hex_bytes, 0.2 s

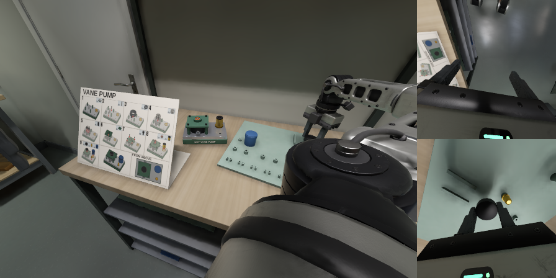R 418 349 490, 0 100 0, 33 0 -94, 45. L -309 150 105, 0 100 0, -62 0 -79, 110. Base. Head -52 36. Camera 438, 0 59 81, 100 0 0

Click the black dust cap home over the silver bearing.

5DB67F7B57FC80F81CAE7800800800800800800000800800800800800
